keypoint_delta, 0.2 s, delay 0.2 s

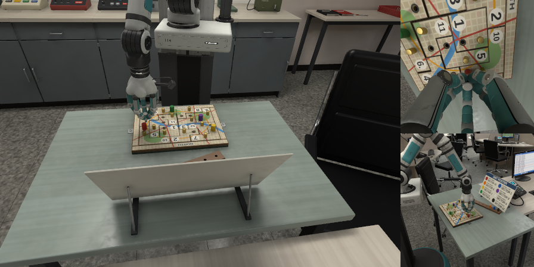R -176 482 718, 1 100 -1, -81 0 -58, 12, tips 0 -13 147, 13 -4 146, 8 12 147, -8 12 147, -13 -4 146. Base. Camera 568, 2 62 79, 100 -4 0

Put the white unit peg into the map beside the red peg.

R484520533489500493509500507t500516491i480506487m487482486r513482486l520507486 B500500500
